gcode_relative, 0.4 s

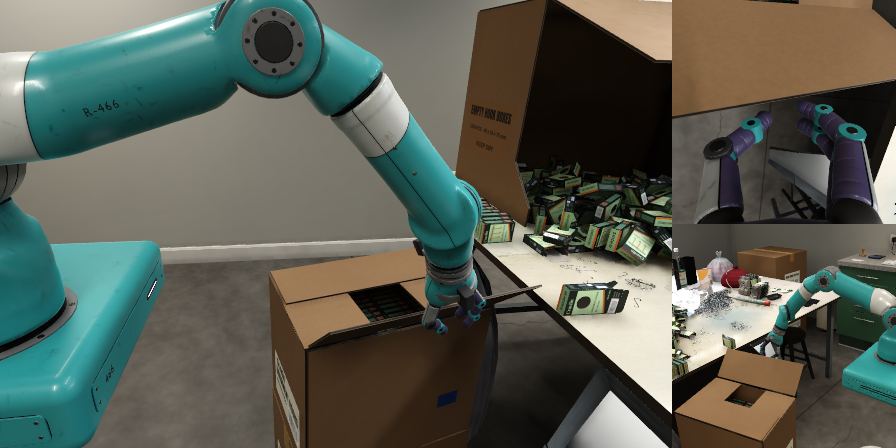R 604 108 763, 30 30 -91, 92 17 35, 22, tips 0 -18 122, 10 18 123, -10 18 123. Camera 339 -379 1134, 15 91 -38, 99 -15 3

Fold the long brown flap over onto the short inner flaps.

G91 G1 X-12.9 Y58.2 Z7.3 A0.5 B0.7 C0.0 S0.0
M100 (thumb) 0.0 25.7 -9.6
M100 (index) 0.0 -22.1 -5.6
M100 (middle) 0.0 -21.3 -5.6
